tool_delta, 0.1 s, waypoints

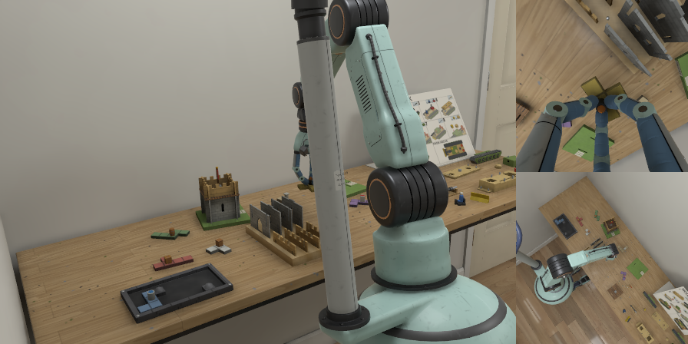R 130 474 1348, 1 100 2, -69 -1 72, 10, tips 0 -14 147, 12 6 147, -11 6 146. Base. Camera 607, -2 31 95, 100 5 0

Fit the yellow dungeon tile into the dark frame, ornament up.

R563492489501501496490t500504499i489497494m510496495 B501500500
